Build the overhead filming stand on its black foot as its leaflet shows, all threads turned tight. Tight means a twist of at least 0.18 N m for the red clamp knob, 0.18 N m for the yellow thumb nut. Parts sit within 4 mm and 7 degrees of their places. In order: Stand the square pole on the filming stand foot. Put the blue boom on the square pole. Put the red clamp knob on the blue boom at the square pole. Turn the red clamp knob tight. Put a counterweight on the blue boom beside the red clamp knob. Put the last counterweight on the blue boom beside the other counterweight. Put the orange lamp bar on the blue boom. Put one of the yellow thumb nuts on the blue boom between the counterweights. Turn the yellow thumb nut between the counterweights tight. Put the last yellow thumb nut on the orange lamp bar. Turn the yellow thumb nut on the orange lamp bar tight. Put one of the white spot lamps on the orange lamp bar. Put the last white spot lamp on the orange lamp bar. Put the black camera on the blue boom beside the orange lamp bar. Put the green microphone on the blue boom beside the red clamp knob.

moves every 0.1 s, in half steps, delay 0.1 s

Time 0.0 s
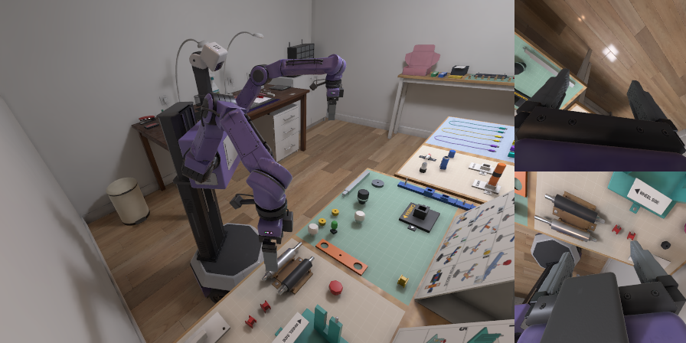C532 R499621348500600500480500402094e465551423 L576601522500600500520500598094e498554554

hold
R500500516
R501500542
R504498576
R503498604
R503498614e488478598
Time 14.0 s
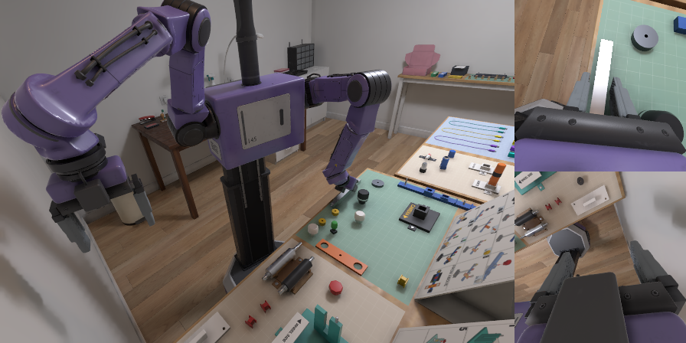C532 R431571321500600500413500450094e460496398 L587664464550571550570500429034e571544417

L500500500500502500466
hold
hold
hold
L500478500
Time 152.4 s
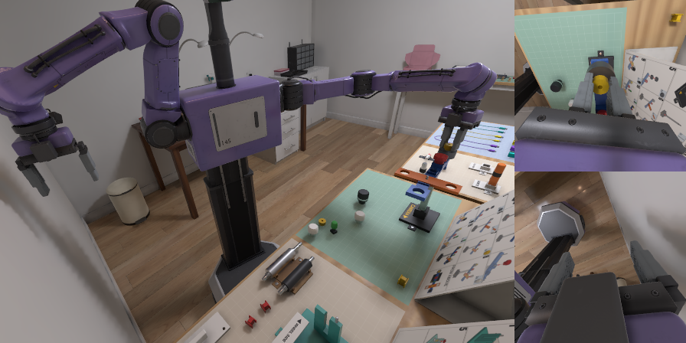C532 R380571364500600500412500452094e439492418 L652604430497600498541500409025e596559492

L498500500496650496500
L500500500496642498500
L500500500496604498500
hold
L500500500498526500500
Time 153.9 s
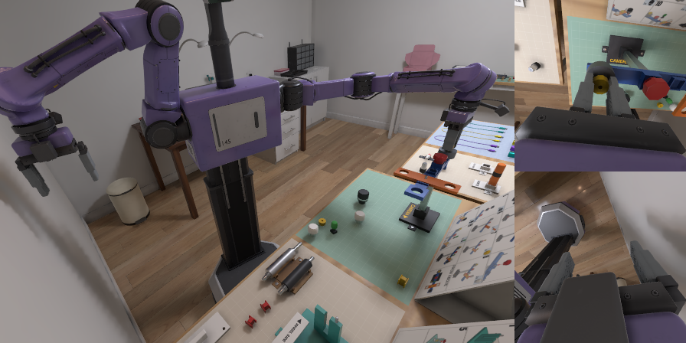C532 R380571364500600500412500452094e439493419 L652604430498600498419497442024e596561492

hold
hold
L500500502500512500500
hold
hold
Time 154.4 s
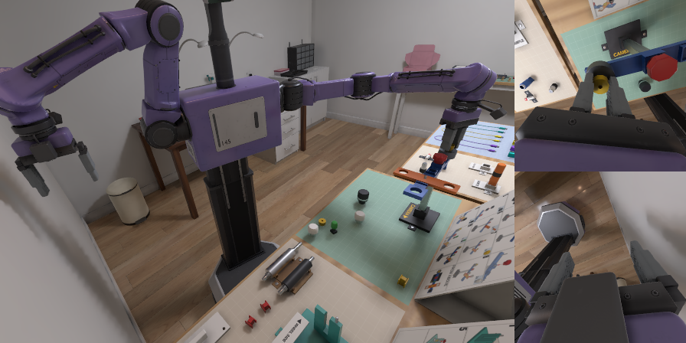C532 R380571364500600500412500452094e439493419 L652604430498600498404497473024e596561492

L500500502500506500516
hold
hold
hold
L498494500
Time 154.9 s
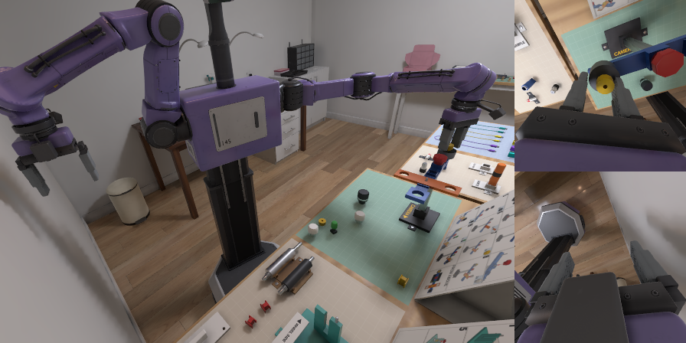C532 R380571364500600500412500452094e439493419 L652604430498600498403497475040e596561492

L498472500
L492446500500496500500
L460440499500476500500
L422450498500454500503
L390478501500430500500
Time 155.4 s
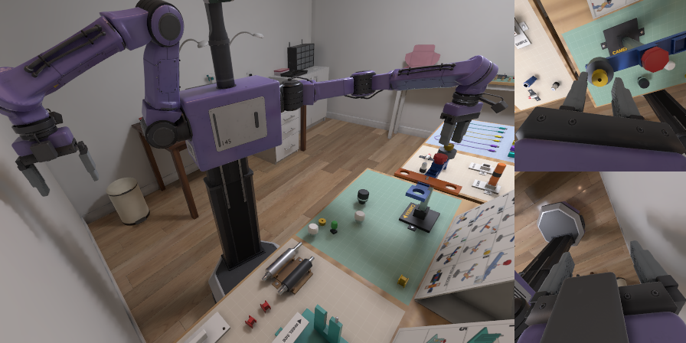C532 R380571364500600500412500452094e439493419 L650598430498600498404497473040e596559493

L372504501500416500500
L366530503502408502500
L364544501502404502500
L366558499502402502500
L370564495500402502503
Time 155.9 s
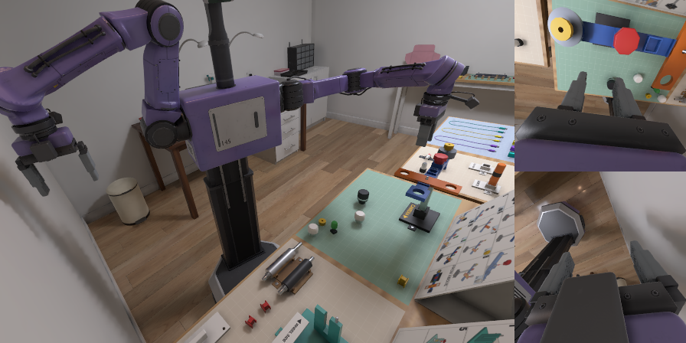C532 R380571364500600500412500452094e439493419 L627598430500600498432498427043e593560506

L372570489500402502500
L374574485500402504503
L376576479500402504500
L379574475500402504500
L379574473502402502500
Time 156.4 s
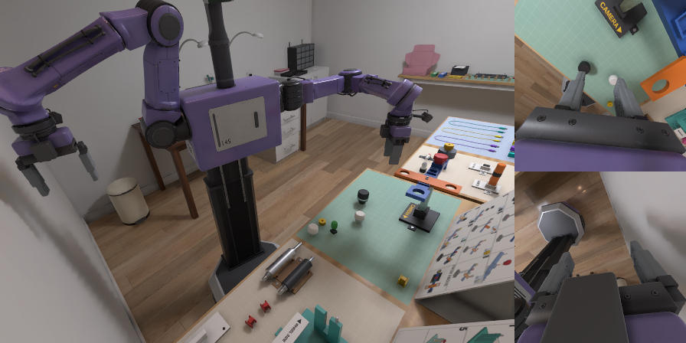C532 R380571364500600500412500452094e439493419 L602612428501600498493498400047e590561512

L381572471502402502500
L381574469500404502500
Re500498500 L381574469500404502500e519520442
L381574469500402502500
L383574469500402502500
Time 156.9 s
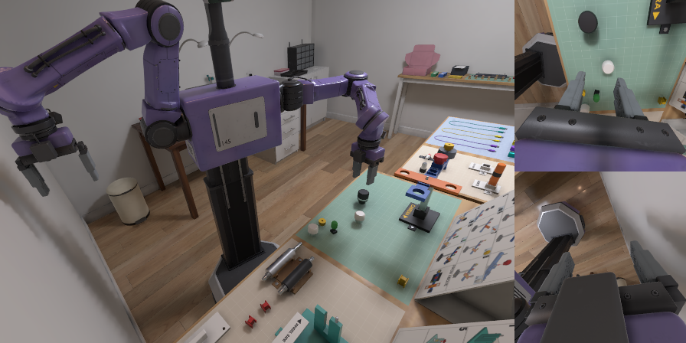C532 R380571364500600500412500452094e439493419 L578627422501600500556499417047e593563504

L383576467500402502500
L387580469500404502500
L391582469498404502500
L403584474498412502500e496548410
L424580480498436502500e492550430
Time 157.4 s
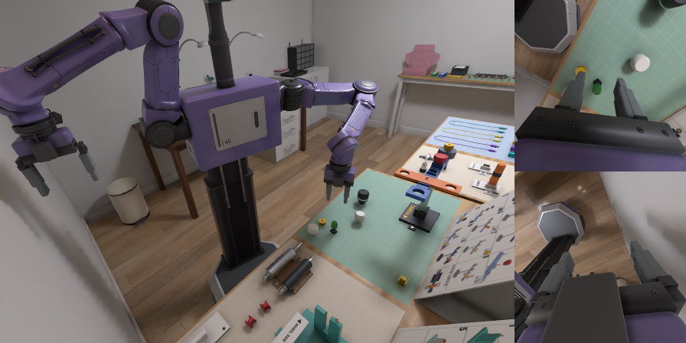C532 R380571364500600500412500452094e439492419 L555643416500600501595500470047e596570487

L450572487500462502500
L476550493
hold
hold
hold
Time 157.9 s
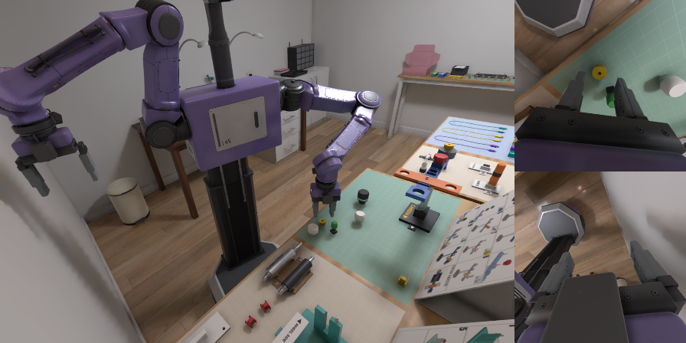C532 R380571364500600500412500452094e439492419 L545655413499600500600501498047e595577476

hold
L498530500500500500493
L496554502
L496564502
L498552502
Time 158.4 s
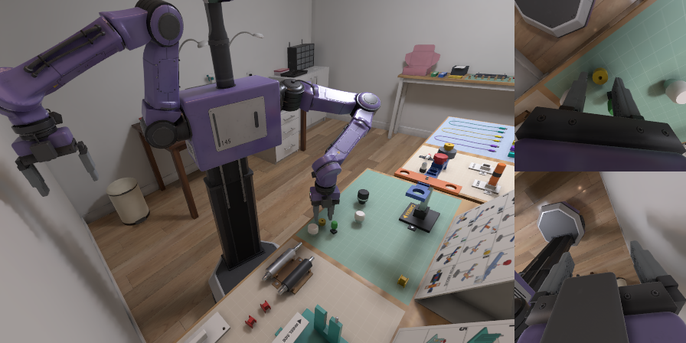C532 R380571364500600500412500452094e439492419 L545661413499600500600501498040e595578476

L500532500
hold
hold
hold
hold
L500500500500500500460
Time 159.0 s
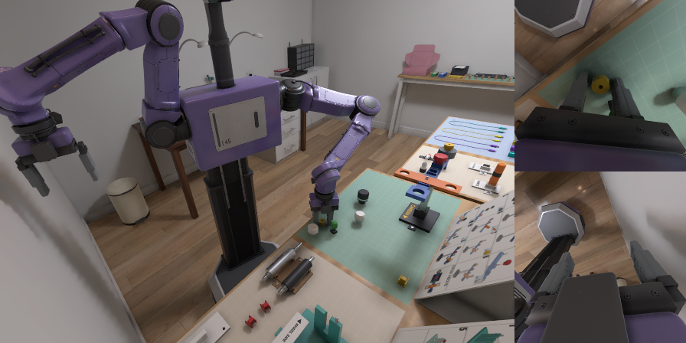C532 R380571364500600500412500452094e439492419 L544666413499600500600501498040e594581474

hold
hold
hold
L500478500
L500438500e506480512
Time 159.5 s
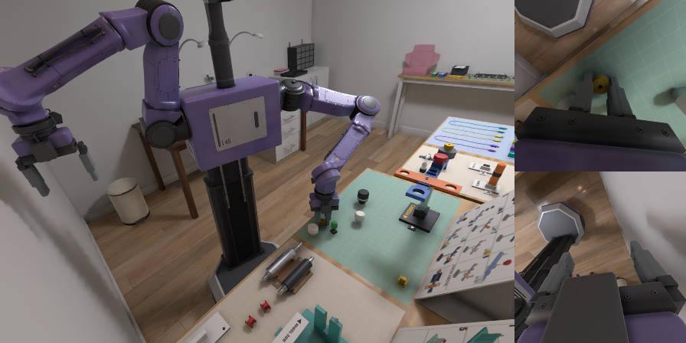C532 R380571364500600500412500452094e439492419 L544666413499600500600501498026e594581474

L500424500
L500440502
hold
hold
hold
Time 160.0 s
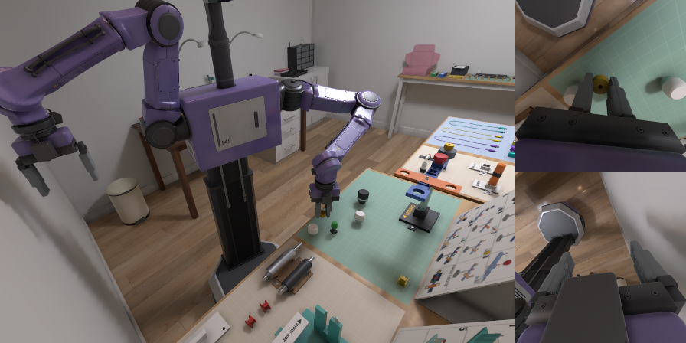C532 R380571364500600500412500452094e439492419 L544655414499600500600501498026e595577476

hold
hold
L518482492500490500500
L540462485500474500500
L563436476500448500500
L575418472500426500500
